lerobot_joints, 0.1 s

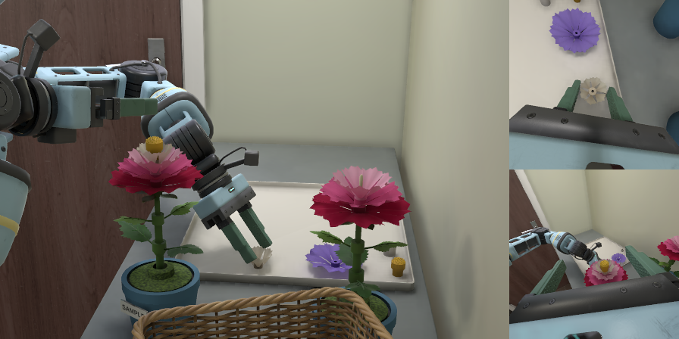R joints 94 35 -30 138 -109 65 21, 418 -35 352, 43 88 -21, 90 -42 10, 110. L joints 110 54 -90 118 -130 61 55, 571 200 39, 59 -19 -79, -31 -95 0, 49. Torso joints 362. Camera 741 -951 619, -14 93 -35, 99 15 0
{"right_j1.pos": 94.1, "right_j2.pos": 35.0, "right_j3.pos": -30.0, "right_j4.pos": 137.9, "right_j5.pos": -108.9, "right_j6.pos": 65.4, "right_j7.pos": 21.1, "right_grip.pos": 100, "left_j1.pos": 109.6, "left_j2.pos": 53.7, "left_j3.pos": -89.7, "left_j4.pos": 117.6, "left_j5.pos": -130.3, "left_j6.pos": 61.1, "left_j7.pos": 55.3, "left_grip.pos": 45, "t1.pos": 361.7}

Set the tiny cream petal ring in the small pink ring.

{"right_j1.pos": 94.1, "right_j2.pos": 35.0, "right_j3.pos": -30.0, "right_j4.pos": 138.0, "right_j5.pos": -108.9, "right_j6.pos": 65.4, "right_j7.pos": 21.1, "right_grip.pos": 100, "left_j1.pos": 110.5, "left_j2.pos": 53.8, "left_j3.pos": -89.1, "left_j4.pos": 118.0, "left_j5.pos": -129.0, "left_j6.pos": 61.9, "left_j7.pos": 54.9, "left_grip.pos": 43, "t1.pos": 361.7}
